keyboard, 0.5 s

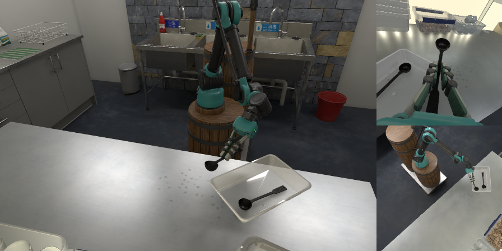R 124 622 745, -60 44 -67, -75 -1 67, 9. Camera 770, -2 55 84, 100 3 0

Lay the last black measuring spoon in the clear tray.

> d85 f37 s22 i4 e17 l5 x3
